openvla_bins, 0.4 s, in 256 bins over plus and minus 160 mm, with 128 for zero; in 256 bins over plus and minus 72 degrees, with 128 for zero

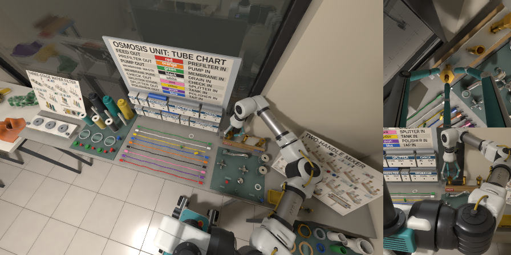R 255 37 1005, -1 47 89, 4 88 -46, 44, tips 0 -29 199, 25 14 199, -25 15 200. Base. Camera 971, 0 -51 -86

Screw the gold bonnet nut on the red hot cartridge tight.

128 128 128 129 100 76 50 128 134 128 122 125 128 132 126 128 128 128 128
